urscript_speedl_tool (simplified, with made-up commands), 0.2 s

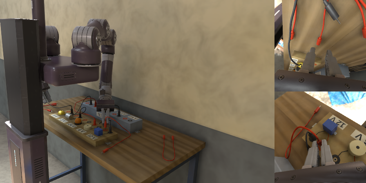R -146 459 1130, 10 70 -71, -99 0 -15, 11. L -572 461 1461, 48 85 -24, 45 0 90, 27. Base. Camera 1348, 1 25 97, 100 -5 0

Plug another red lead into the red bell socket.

right: speedl(in_tool([-0.012, 0.001, 0.011, 0.00, 0.00, 0.00]), a=5)
right: rq_move(254)
left: speedl(in_tool([0.000, 0.000, 0.000, 0.00, 0.00, 0.00]), a=5)
left: rq_move(181)
set_base([0.000, 0.000, 0.00])
